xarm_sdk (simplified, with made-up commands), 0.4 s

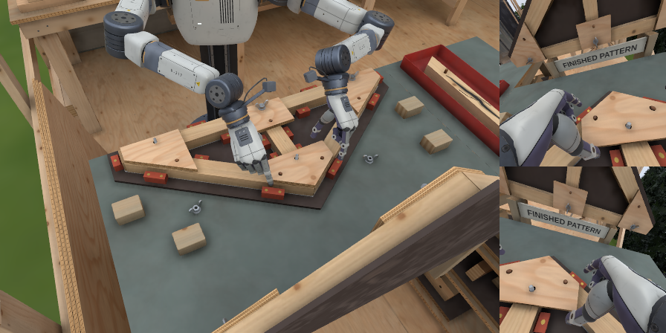R 703 105 80, -3 35 -94, 99 12 1, 59, tips 15 -4 124, 15 98 125, 6 44 74, -10 41 65, -21 39 59. L 643 284 77, 21 -29 -93, -83 -56 -1, 59, tips 15 4 124, 15 -97 125, 6 -44 74, -10 -41 64, -22 -39 59. Camera 1254 7 817, -60 6 -80, 9 100 1
right.set_servo_cartesian([702.8, 105.1, 80.3, 179.4, -20.5, 96.8])
right.set_gripper_position(525)
right.move_thumb(14.7, -3.7, 124.4)
right.move_index(14.6, 97.6, 125.3)
right.move_middle(6.2, 43.6, 74.0)
right.move_ring(-10.3, 41.2, 64.6)
right.move_little(-21.1, 38.6, 58.6)
left.set_servo_cartesian([642.7, 283.7, 76.6, -179.4, -21.2, -56.0])
left.set_gripper_position(524)
left.move_thumb(14.9, 3.9, 124.3)
left.move_index(14.9, -97.0, 125.4)
left.move_middle(6.0, -43.6, 73.5)
left.move_ring(-10.1, -40.8, 64.0)
left.move_little(-21.9, -39.2, 59.0)

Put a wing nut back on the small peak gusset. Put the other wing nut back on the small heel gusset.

right.set_servo_cartesian([736.2, 11.4, 86.4, 178.7, -10.4, 111.1])
right.move_thumb(14.7, -4.4, 124.4)
right.move_index(14.6, 97.4, 125.3)
right.move_middle(6.2, 43.6, 73.4)
right.move_ring(-10.3, 40.2, 65.9)
right.move_little(-20.9, 38.6, 59.2)
left.set_servo_cartesian([642.8, 355.9, 86.6, -178.3, -10.1, -71.3])
left.set_gripper_position(522)
left.move_thumb(15.0, 4.7, 124.3)
left.move_index(14.9, -97.7, 125.4)
left.move_middle(6.0, -43.7, 73.7)
left.move_ring(-10.1, -40.8, 65.3)
left.move_little(-21.2, -39.2, 59.3)
